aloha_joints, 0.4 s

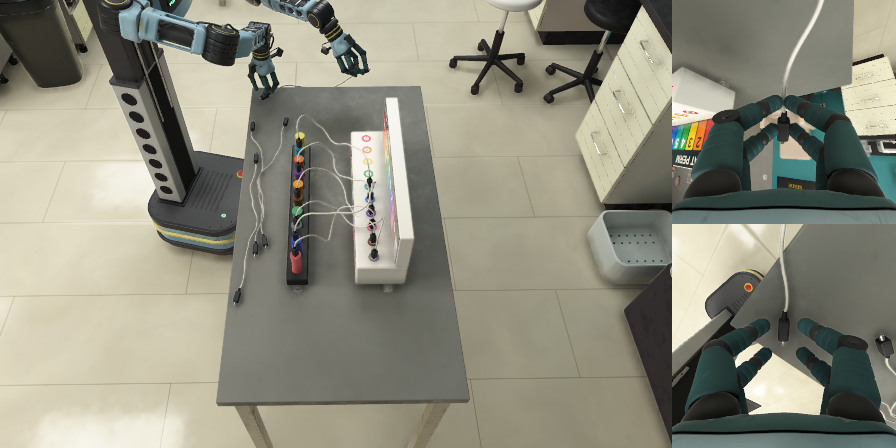R joints 77 0 -117 88 78 -65 126, 336 52 43, -3 -4 -100, 84 -54 0, 27, tips 19 -22 131, 19 22 131, -19 22 131, -19 -22 131. L joints 37 12 -35 74 19 -59 -74, 668 101 142, 64 -18 -75, 28 96 0, 0, tips 19 7 129, 19 -9 129, -19 -13 131, -19 12 131. Torso joints 794. Base. Camera 922 -1340 1306, -13 56 -82, 97 23 0
[0.650, 0.213, -0.615, 1.294, 0.331, -1.030, -1.300, 0.00, 0.019, 0.007, 0.129, 0.019, -0.009, 0.129, -0.019, -0.013, 0.131, -0.019, 0.012, 0.131, 1.342, -0.006, -2.045, 1.533, 1.364, -1.141, 2.206, 0.25, 0.019, -0.022, 0.131, 0.019, 0.022, 0.131, -0.019, 0.022, 0.131, -0.019, -0.022, 0.131, 0.794, 0.000, 0.000, 0.000]

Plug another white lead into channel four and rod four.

[0.650, 0.213, -0.615, 1.295, 0.331, -1.030, -1.299, 0.00, 0.019, -0.006, 0.122, 0.019, 0.013, 0.117, -0.019, 0.015, 0.116, -0.019, -0.017, 0.115, 1.268, -0.086, -2.072, 1.355, 1.367, -1.097, 2.214, 0.25, 0.019, -0.022, 0.131, 0.019, 0.022, 0.131, -0.019, 0.022, 0.131, -0.019, -0.022, 0.131, 0.794, 0.000, 0.000, 0.000]
